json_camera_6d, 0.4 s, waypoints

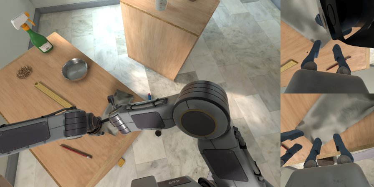R -111 121 579, -23 24 94, 74 -58 33, 32. L -187 164 566, 0 37 93, 13 92 -36, 31. Base. Camera 1504, 0 -36 -93
{"right": {"position": [-0.111, 0.121, 0.579], "rotation": [-0.629, -0.776, 0.045, 0.743, -0.583, 0.329], "gripper": 0.032}, "left": {"position": [-0.187, 0.164, 0.566], "rotation": [0.992, -0.118, 0.044, 0.126, 0.923, -0.364], "gripper": 0.031}, "base": [0.000, 0.000, 0.000]}

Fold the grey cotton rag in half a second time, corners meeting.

{"right": {"position": [-0.130, 0.184, 0.557], "rotation": [-0.848, -0.484, -0.216, 0.400, -0.852, 0.337], "gripper": 0.032}, "left": {"position": [-0.214, 0.157, 0.569], "rotation": [0.917, 0.371, -0.149, -0.399, 0.855, -0.331], "gripper": 0.031}, "base": [0.000, 0.000, 0.000]}
